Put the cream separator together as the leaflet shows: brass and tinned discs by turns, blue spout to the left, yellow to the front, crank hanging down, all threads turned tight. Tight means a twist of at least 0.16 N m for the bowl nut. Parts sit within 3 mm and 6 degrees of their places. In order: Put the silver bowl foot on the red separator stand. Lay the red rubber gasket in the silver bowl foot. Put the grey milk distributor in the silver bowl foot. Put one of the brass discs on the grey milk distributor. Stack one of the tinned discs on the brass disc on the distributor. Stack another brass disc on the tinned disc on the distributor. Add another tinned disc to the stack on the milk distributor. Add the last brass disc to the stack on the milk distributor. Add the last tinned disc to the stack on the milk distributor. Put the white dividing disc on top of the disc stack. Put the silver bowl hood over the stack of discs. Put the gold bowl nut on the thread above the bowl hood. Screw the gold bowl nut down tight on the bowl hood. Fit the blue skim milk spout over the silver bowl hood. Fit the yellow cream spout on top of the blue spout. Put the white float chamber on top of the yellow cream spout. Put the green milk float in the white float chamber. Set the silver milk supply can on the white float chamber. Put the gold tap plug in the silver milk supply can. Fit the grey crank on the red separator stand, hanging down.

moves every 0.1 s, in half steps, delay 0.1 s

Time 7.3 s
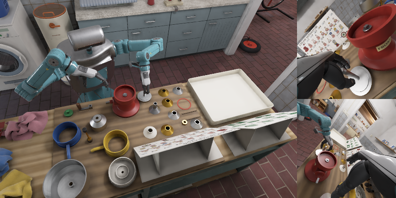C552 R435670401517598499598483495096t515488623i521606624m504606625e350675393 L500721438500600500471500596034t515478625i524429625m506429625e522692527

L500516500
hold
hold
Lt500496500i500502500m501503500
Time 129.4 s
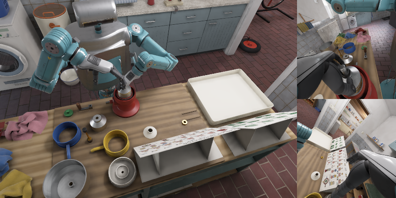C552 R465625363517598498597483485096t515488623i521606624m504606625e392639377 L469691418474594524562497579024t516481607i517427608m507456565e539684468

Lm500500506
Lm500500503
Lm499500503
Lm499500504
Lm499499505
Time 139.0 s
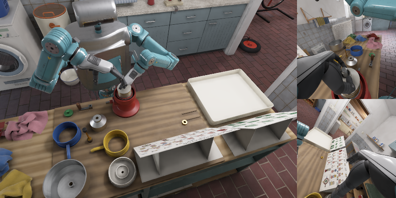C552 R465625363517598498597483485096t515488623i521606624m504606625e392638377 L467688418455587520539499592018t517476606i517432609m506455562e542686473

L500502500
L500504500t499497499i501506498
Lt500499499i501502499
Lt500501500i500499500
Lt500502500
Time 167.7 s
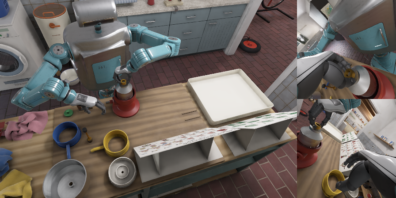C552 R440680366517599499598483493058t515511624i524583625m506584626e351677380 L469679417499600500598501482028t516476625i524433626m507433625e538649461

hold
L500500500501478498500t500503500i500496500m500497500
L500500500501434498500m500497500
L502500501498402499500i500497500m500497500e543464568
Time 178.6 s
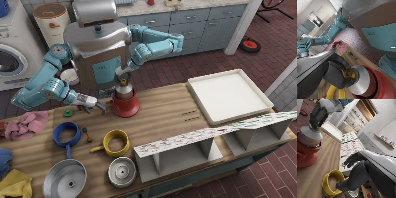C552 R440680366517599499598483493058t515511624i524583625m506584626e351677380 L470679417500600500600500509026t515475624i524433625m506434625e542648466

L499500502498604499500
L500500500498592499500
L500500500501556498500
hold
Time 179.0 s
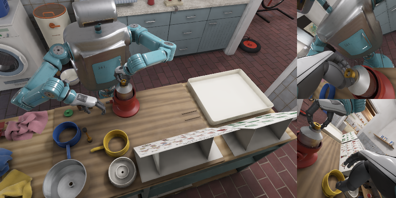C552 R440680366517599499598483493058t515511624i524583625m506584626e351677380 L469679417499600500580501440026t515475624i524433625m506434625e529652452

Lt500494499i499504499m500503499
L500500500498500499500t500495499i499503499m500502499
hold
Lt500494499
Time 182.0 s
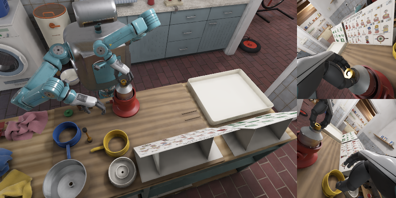C552 R440680366517599499598483493058t515511624i524583625m506584626e351677380 L469679417500600500400500508032t515476624i524429625m506429625e503611456

Lt501490498i500505499m500504499
Lt501492498i500504499
Lt500492498m500503499
L500500500500522500500i499503500e508492510
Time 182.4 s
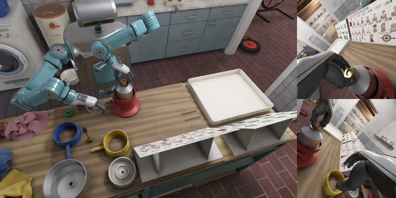C552 R440680366517598499598483493058t515511624i524583625m506584626e351677380 L469679417500600500400500503027t515473624i524431625m506432624e502612455

L500500500501562503500i499504500e524480529
L500500500501594503500m500503500
L502500501500606500500t500492499i500505499
L500500500500606500500
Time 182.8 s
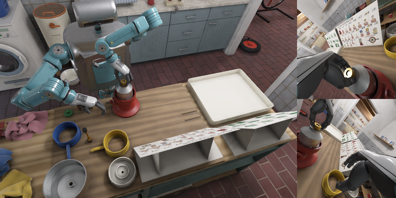C552 R440680366517598499598483493058t515511624i524583625m506584626e351677380 L469679417500600500409500540027t515473624i523431625m506432624e508610460

L500500500500604500500t500491498i500505499m500504499
L500502500499604502500
L500502500499604502500
L500502500500604500500
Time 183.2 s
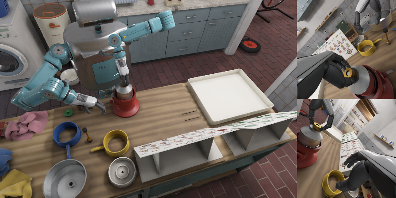C552 R440680366517598499598483493058t515511624i524583625m506584626e351677380 L469679417500600500462500592026t515473624i524432625m506432625e527616468

L500502500501606498500e572562544
L500502500502604501500
L500500500502602501500
L501500498500600500500
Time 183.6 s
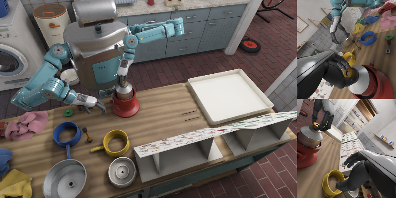C552 R440680366517598499598483493058t515511624i524583625m506584626e351677380 L469679417500600500535499593026t515473624i524432625m506432625e542630476

L500502500500600500500
L500502500500602500500
L498502499500604500500
L498502499500606500500e464540435
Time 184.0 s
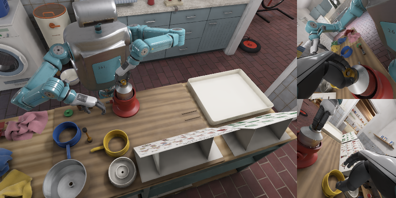C552 R440680366517599499598483493058t515511624i524583625m506584626e351677380 L470679417500600501588499547026t515473624i524432625m506432625e545643472

L497500501500606500500
L497500501500606500500
L499502502500606500500e434502432
L499502502499592497500
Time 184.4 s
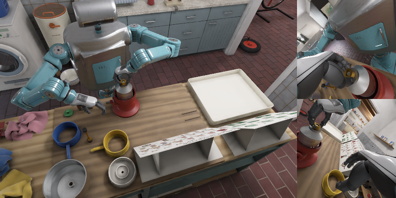C552 R440680366517599499598483493058t515511624i524583625m506584626e351677380 L470679417499600500596501474026t515473624i524432625m506433625e536651459

L499500502499552497500
hold
hold
hold
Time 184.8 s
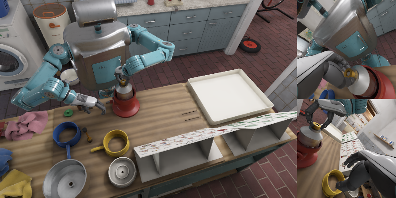C552 R440680366517599499598483493058t515511624i524583625m506584626e351677380 L469679417499600500577501437026t515473624i524433625m506433625e528651451

Lt501491498m500503499
Lt500496500i500501500m500501500
Lt500501500i500499500m500499500
L500500500500468500500t500501500i500499500
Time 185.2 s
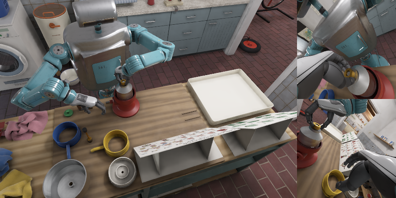C552 R440680366517599499598483493058t515511624i524583625m506584626e351677380 L469679417500600500577500437027t515474624i524432625m506432625e528650451

L500502500500426500500t500502500i500498500m500498500e553490548
L502502501500400500500t500502500i500497500m500497500
L502498501500394500500m500497500
L500498500500394500500e551468572
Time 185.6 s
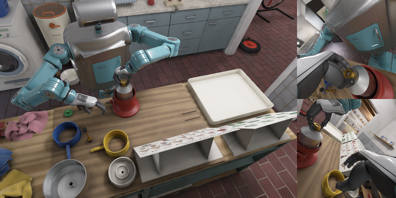C552 R440680366517598499598483493058t515511624i524583625m506584626e351677380 L470680417501600500599499484032t515477624i524429625m506430625e536649459

L500498500499396502500t500502500i500499500m500498500
L500498500499396502500i500499500
L500498500497398501500e507432552
L498500499497400501500
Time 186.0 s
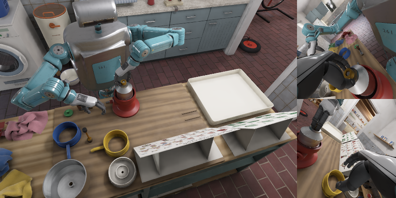C552 R440680366517598499598483493058t515511624i524583625m506584626e351677380 L470680417501600501583499556036t515479624i524428625m506427625e545641473

L500500500499400502500
L499498502499400502500
L500498500500396500500
L498498499500394500500e427426467
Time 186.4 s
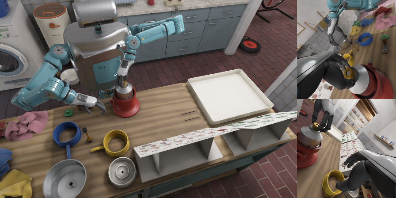C552 R440680366517599499598483493058t515511624i524583625m506584626e351677380 L470680418500600500526499597036t515479624i524428625m506427625e541625478

L498500499499394502500
L498500499500394500500e406440457
L500500500500394500500
L500500500501394498500
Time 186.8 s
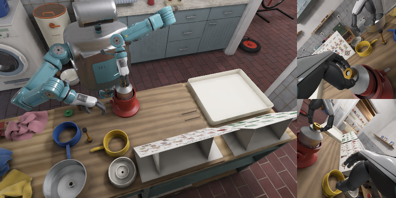C552 R440680366517599499598483493058t515511624i524583625m506584626e351677380 L470679417499600500452499588036t515479624i524428625m506427625e524612470

L500500500501396498500t500499500e406476459
L498500499500396500500t500498500
L498500499498396499500t501494499i499502500m500502500e438518452
L499500502500422500500t500498500e472534456
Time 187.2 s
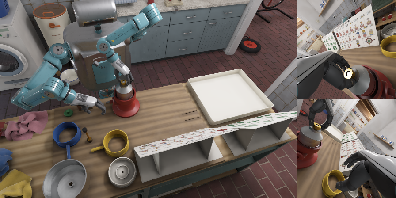C552 R440680366517599499598483493058t515511624i524583625m506584626e351677380 L469679417499600500405500530035t515478624i524428625m506427625e505607462

L500502500501464498500t500498500m500501500
L500500500500490500500t500495499i500502499m500502499
L499500502500500500500t501490498i500504499m500504499
Lt500493499i500503500m500503500
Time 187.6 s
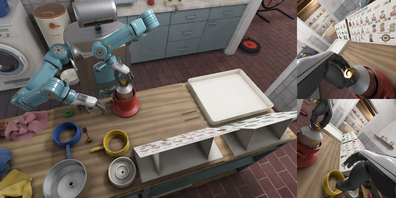C552 R440680366517599499598483493058t515511624i524583625m506584626e351677380 L469679417500600500400500504029t515474624i523430625m506430624e501611456

Lm500501500
R500500500 L501500498500526500500t500493499i500504500m500502500
L501500498500566500500t501492498i500505499m500503499
L502502501500596500500t500492498
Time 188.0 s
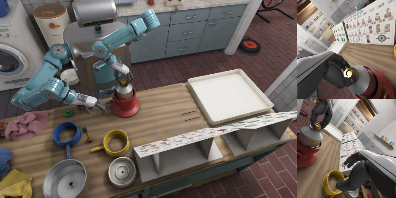C552 R440680366517598499598483493058t515511624i524583625m506584626e351677380 L469679417500600500402500518027t515473624i524431625m506431625e502611456

L502500501500604500500t500491498i499505499m500504499
L502500501500606500500
L500502500502606501500e594528545
L500500500501606503500
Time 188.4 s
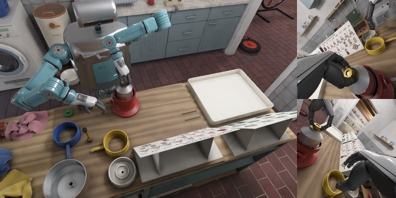C552 R440680366517598499598483493058t515511624i524583625m506584626e351677380 L469679417500600500440500580026t516473624i524432625m506432624e518613463

L500500500499604502500
L500502500499604502500
L500502500500604500500e571566542
L500502500500604500500
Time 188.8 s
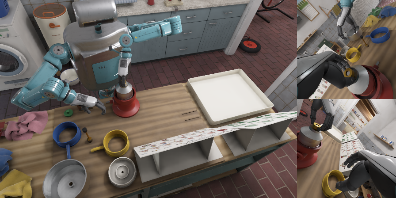C552 R440680366517598499598483493058t515511624i524583625m506584626e351677380 L469680417500600500511500599026t516473624i524432625m506432625e537624472

L500500500500602500500
L501502498500602500500
L501502498500602500500
L500502500500602500500
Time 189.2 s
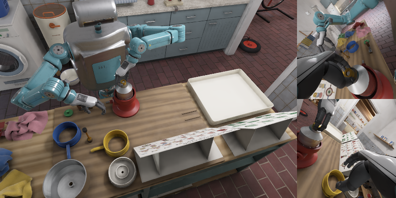C552 R440680366517599499598483493058t515511624i524583625m506584626e351677380 L469680417500600500575500566026t516473624i524432625m506432625e545638476

L500502500500604500500
L498502499500606500500e462538434
L498502499500606500500
L497500501501606498500
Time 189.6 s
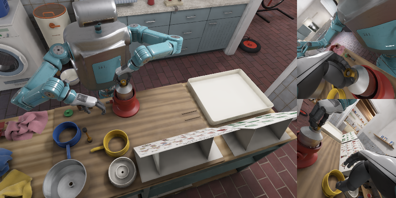C552 R440680366517599499598483493058t515511624i524583625m506584626e351677380 L470680417499600500600501498026t516473624i524432625m506432625e542649466

L499500502501608498500e430508428
L497500501501588498500
L497500501499548497500
hold
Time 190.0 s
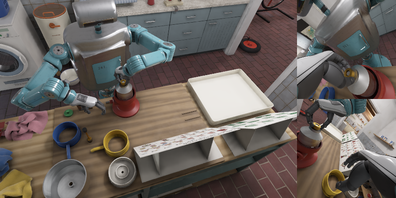C552 R440680366517599499598483493058t515511624i524583625m506584626e351677380 L469680417499600500578501437026t516473624i524432625m506432625e529652452

hold
Lt498491498
Lt499493498i500504499m500503499
Lt500497500i500501500m500501500
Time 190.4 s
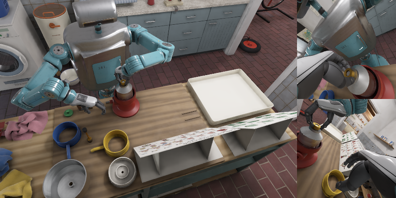C552 R440680366517599499598483493058t515511624i524583625m506584626e351677380 L469680417500600500576500435026t516473624i524432625m506432625e528651451

L500500500500496500500t501500500i500499500m500499500
L500500500500462500500t500501500i500498500
L502502501500422500500t500501500i500498500m500498500e554494549
L502502501500400500500t500502500i500498500m500497500
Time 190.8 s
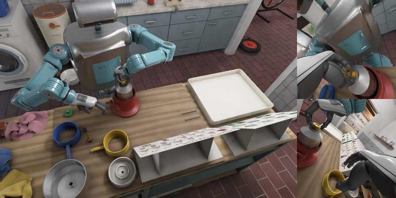C552 R440680366517598499598483493058t515511624i524583625m506584626e351677380 L469680417500600500587500450030t516475624i524430625m506431625e530652452

L501500503500394500500t501502500i500498500m500497500
L499500502500392500500m500499500e554472573
L500498500499394502500
L500498500499396502500t500501500i500499500e528444564
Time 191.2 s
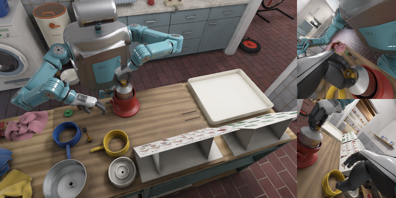C552 R440680366517598499598483493058t515511624i524583625m506584626e351677380 L469680417501600500597499524034t516477624i524428625m506428625e542648466

L500500500499398502500t499501500m500499500
L500500500499398502500t499502500
L500500500499398502500
L500498500500398500500e460424495
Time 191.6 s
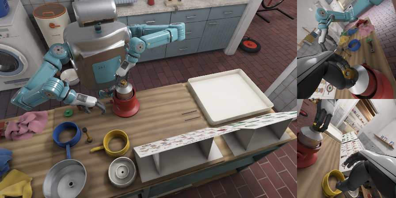C552 R440680366517598499598483493058t515511624i524583625m506584626e351677380 L470680417500600500556499583036t516479624i524428625m506428625e545635477

L498498499500396500500
L498500499500394500500
L500500500499392502500e415438454
L500500500500392500500
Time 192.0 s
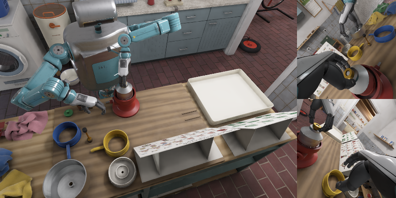C552 R440680366517599499598483493058t515511624i524583625m506584626e351677380 L469680417500600501484499599037t516479624i524428625m506428625e534621473

L500500500500392500500e400452454
L498500499501392498500
L500500500501394498500t499498500i500501500
L500500500501394498500
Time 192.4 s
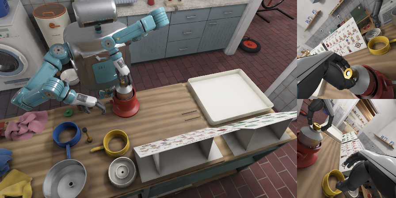C552 R440680366517599499598483493058t515511624i524583625m506584626e351677380 L470680417500600500420500559037t516479624i524428625m506428625e515611463

L500500500500396500500t500494499i500503500m500502500e440516457
L497500501500424500500t500498500i500502500
L497502501500466500500t500497500m500501500
L500500500t500501500
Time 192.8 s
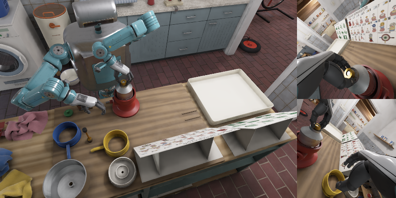C552 R440680366517599499598483493058t515511624i524583625m506584626e351677380 L469680417499600500400499504031t515475624i524430625m506429625e502612455

Li500501500
Lt500496500i500505500m500504500
Lt500496500
Lt500501500i499500500
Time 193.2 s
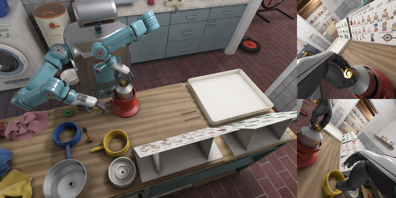C552 R440680366517599499598483493058t515511624i524583625m506584626e351677380 L469680417500600500400500501029t515475624i524432626m506431625e502612455

Li500499500
Lt500495499i500504499
Lt501491498i500506499m500502499
hold
Lm500503499
L500500500500530500500i499505499e510490511
L500500500500572500500e530480529
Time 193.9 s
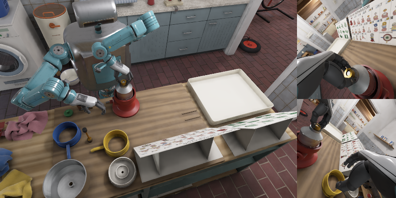C552 R440680366517599499598483493058t515511624i524583625m506584626e351677380 L469680417500600500400500503027t515474624i524432626m506433625e502612455

L501500503500596500500t500493499
L501500503500604500500t500492499i499505499
L500500500500604500500t499491498i499506498m500504499
L500500500500604500500
